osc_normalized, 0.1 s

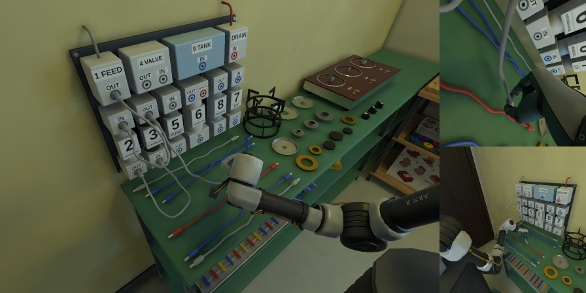R 436 -417 848, -27 -27 -93, 70 -71 0, 3, tips 15 34 124, 16 59 125, 6 44 64, -10 41 57, -22 41 52. Base. Camera 388 119 1481, 15 -73 -67, -98 -21 1

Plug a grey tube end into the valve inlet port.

[0.037, -0.007, 0.116, -0.009, -0.021, 0.097, 1.00, 0.000, 0.000, 0.000, 0.000, 0.000, 0.000, 0.000, 0.000, 0.000, 0.000, 0.000, 0.000, -0.002, 0.004, -0.006, 0.000, 0.000, 0.000]
